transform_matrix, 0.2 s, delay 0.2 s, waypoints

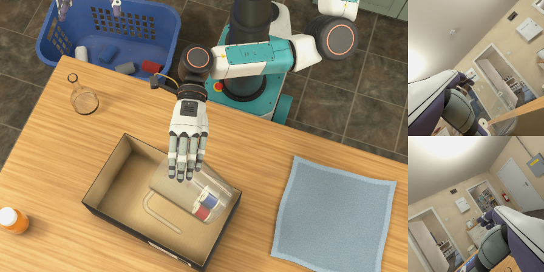R 462 -253 327, 86 49 -12, 51 -81 30, 93, tips 15 -10 122, 21 103 119, 4 105 123, -13 105 119, -28 101 98. L 698 30 237, 77 16 -62, -60 -19 -78, 93, tips 17 18 120, 21 -107 116, 4 -102 123, -13 -97 120, -28 -97 101. Camera 989 205 1236, -34 -13 -93, -34 94 -1
right matrix: -0.049 0.506 0.861 0.462 0.321 -0.809 0.493 -0.253 0.946 0.300 -0.123 0.327; gripper: 0.093; thumb: 0.015 -0.010 0.122; index: 0.021 0.103 0.119; middle: 0.004 0.105 0.123; ring: -0.013 0.105 0.119; little: -0.028 0.101 0.098
left matrix: 0.245 -0.595 0.765 0.698 -0.968 -0.193 0.160 0.030 0.052 -0.780 -0.624 0.237; gripper: 0.093; thumb: 0.017 0.018 0.120; index: 0.021 -0.107 0.116; middle: 0.004 -0.102 0.123; ring: -0.013 -0.097 0.120; little: -0.028 -0.097 0.101

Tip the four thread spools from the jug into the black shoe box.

right matrix: -0.051 0.508 0.860 0.462 0.320 -0.808 0.496 -0.253 0.946 0.300 -0.121 0.327
left matrix: 0.249 -0.498 0.831 0.715 -0.939 0.087 0.334 0.026 -0.239 -0.863 -0.445 0.207; thumb: 0.012 0.002 0.122; index: 0.022 -0.093 0.120; middle: 0.005 -0.078 0.123; ring: -0.012 -0.091 0.121
